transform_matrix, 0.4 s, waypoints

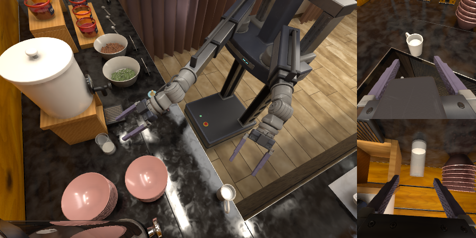R 892 251 134, 89 0 -46, 0 100 0, 80. L 533 561 104, 70 40 -59, 49 -87 0, 80. Camera 868 594 715, -28 -43 -86, -90 43 8
right matrix: -0.464 0.001 0.886 0.892 -0.001 1.000 -0.002 0.251 -0.886 -0.002 -0.464 0.134; gripper: 0.080
left matrix: 0.509 0.495 0.704 0.533 0.293 -0.869 0.399 0.561 0.809 0.003 -0.588 0.104; gripper: 0.080

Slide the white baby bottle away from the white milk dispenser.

right matrix: -0.450 0.002 0.893 0.892 -0.001 1.000 -0.002 0.251 -0.893 -0.002 -0.450 0.060
left matrix: 0.497 0.495 0.713 0.533 0.287 -0.869 0.404 0.561 0.819 0.004 -0.574 0.030
